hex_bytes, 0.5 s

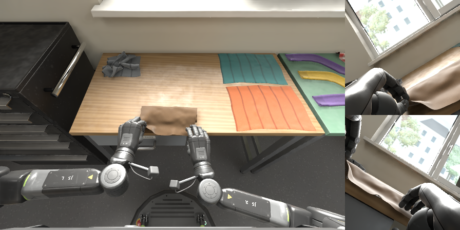R 66 567 278, -15 65 74, 0 -75 66, 42, tips 15 20 124, 21 75 125, 4 77 125, -12 75 122, -28 77 109. L -113 517 292, 14 73 67, 0 67 -74, 0, tips 15 -45 122, 21 -55 125, 5 -55 124, -13 -52 122, -27 -53 109. Base. Head 0 52. Camera 1338, 0 83 56, 100 0 0

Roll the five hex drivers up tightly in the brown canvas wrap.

7F383582E5B180079FB6F80785D7F77FF7B98028017CF8008007B98017FE7B5800800800800800800800FFF800800800800800800800800800800800800800800800800800800800800
